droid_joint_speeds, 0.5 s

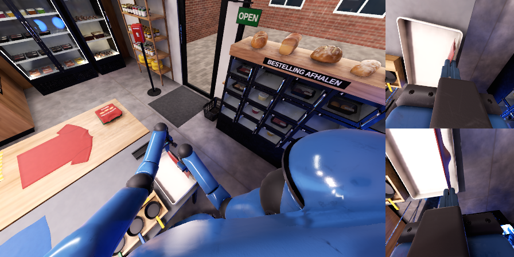R joints -18 0 108 0 -108 -6, 415 -108 157, 0 0 -100, 40 -92 0, 2. L joints -25 38 51 0 -90 49, 597 -28 158, 0 0 -100, 40 -92 0, 2. Torso joints 816. Base. Camera 102 -28 938, 60 -23 -77, -36 -93 0

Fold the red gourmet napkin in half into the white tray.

[0.03, -0.02, -0.09, 0.00, 0.10, -0.02, 1.00, -0.02, 0.07, -0.23, 0.00, 0.16, 0.02, 0.99, 0.000, 0.000, 0.000, 0.000]
